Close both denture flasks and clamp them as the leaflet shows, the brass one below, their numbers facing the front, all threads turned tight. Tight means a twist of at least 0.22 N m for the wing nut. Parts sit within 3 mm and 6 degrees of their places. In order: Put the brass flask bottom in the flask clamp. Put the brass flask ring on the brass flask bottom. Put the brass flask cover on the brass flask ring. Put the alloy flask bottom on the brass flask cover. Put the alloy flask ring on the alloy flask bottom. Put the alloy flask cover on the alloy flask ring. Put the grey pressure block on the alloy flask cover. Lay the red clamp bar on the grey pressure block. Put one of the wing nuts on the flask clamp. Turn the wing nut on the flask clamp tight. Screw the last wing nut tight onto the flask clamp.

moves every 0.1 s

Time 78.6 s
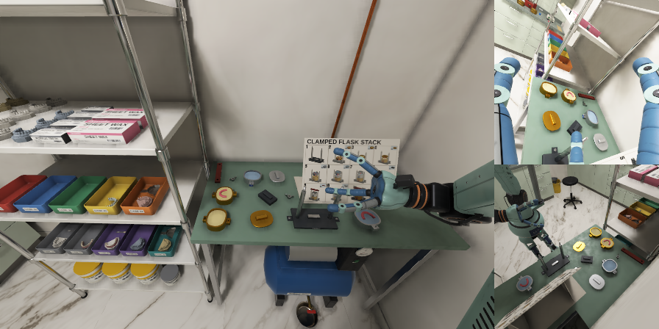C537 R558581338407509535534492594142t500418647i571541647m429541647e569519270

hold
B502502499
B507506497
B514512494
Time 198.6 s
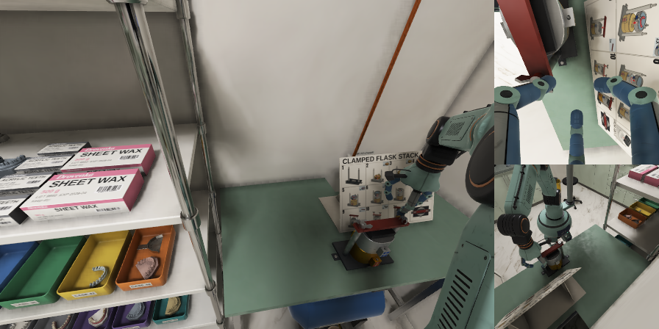C537 R628615351500600500554500584053t500463647i529517647m471517647e577528284

R519500485500504500500t500506499
R511500478500504500500
R499500476500503500500t500501500
R488501480500503500500
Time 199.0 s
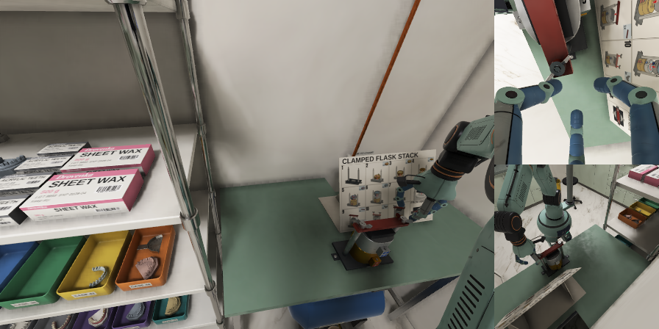C537 R630615343500600500558500581048t500471646i529517647m471517647e577526281

R480500489500504499500t500497501
R477500500500504500500t500495501
R481500512500504500500t500495501
R489500521500504500500t500495501
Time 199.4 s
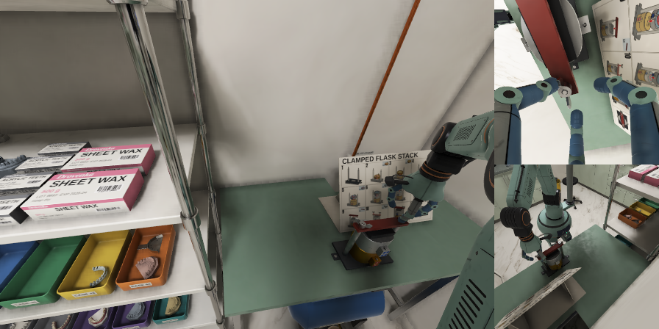C537 R623615345501600500563499577051t500466647i529517647m471517647e573523278

R501501523500504500500
R513501520500504500500
R521501511500504500500t500503499
R524501500500504500500
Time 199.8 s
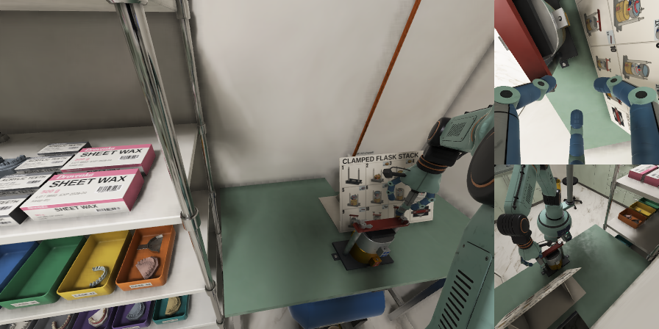C537 R628615351500600500568500573053t500463647i529517647m471517647e577528284

R521500488500503500500t500505499
R514500480501503500500t500505499
R502500476501504500500t500504499
R491500477500504500500
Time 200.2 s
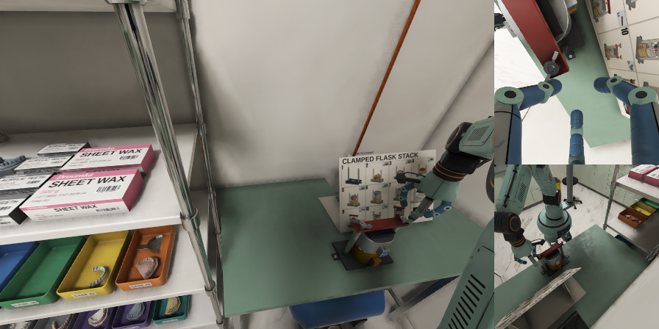C537 R632616343500600501572500569048t500471645i529517647m471517647e578526281

R483500487499503500500t500498501
R480500497499503500500t500496501
R486500501t500495502
R495500501t500494502
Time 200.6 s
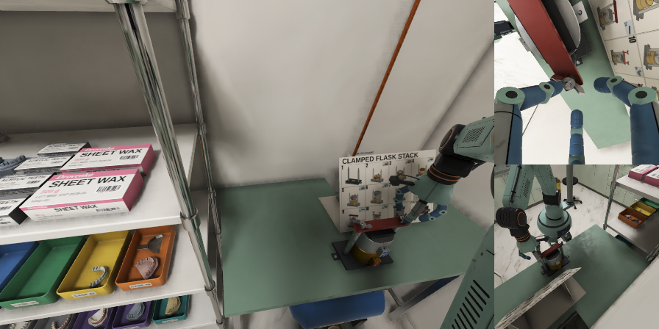C537 R626615341500600500574500567047t500472645i529517647m471517647e574523277

Rt500493502
Rt500493502
R498500501500502500500t500494501
R498501500500507500500
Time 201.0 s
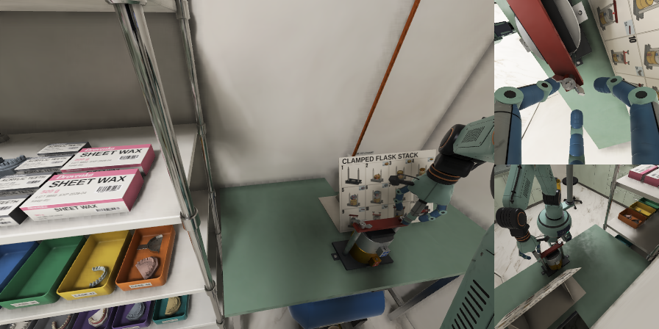C537 R626616341500600500576500565050t500467647i529517647m471517647e574523277

R497501498500513500500
R497500498500515500500t500496501
R497500499500515500500
R497500500500515500500
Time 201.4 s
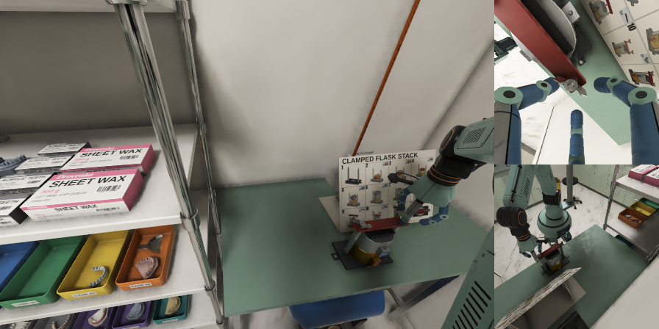C537 R625616339500600500588500548050t500467647i529517647m471517647e573523277

R497500500501516500500t500496500
R497500501501516500500
R496500502500516500500
R496500503500516500500t500495501
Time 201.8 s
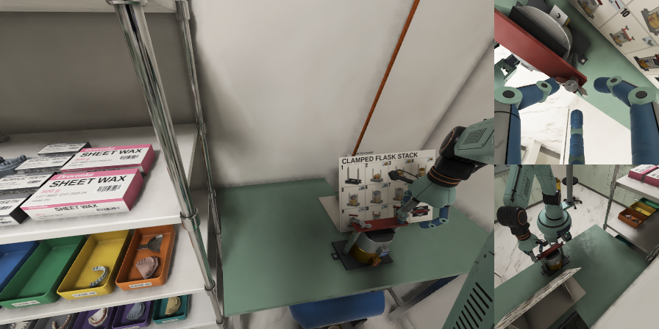C537 R625616339500600500596500527050t500468646i529517647m471517647e572522276

R496500503500516500500
R497500504500516500500t500494501
R497500505500515500500
R497500506501512500500t500493502
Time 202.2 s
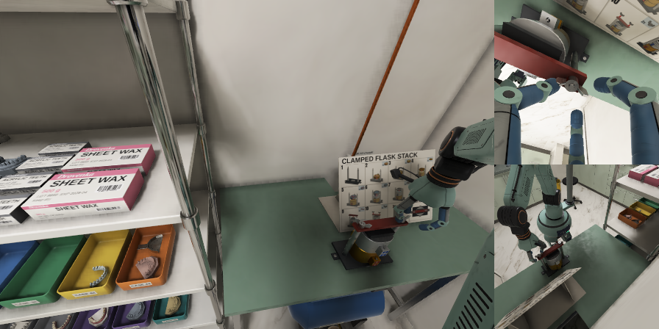C537 R625616338500600499600500508050t500468646i529517647m471517647e572522277

R497500506501508500500
R497499507501507500500
R499501502500499500500
Rt500492502
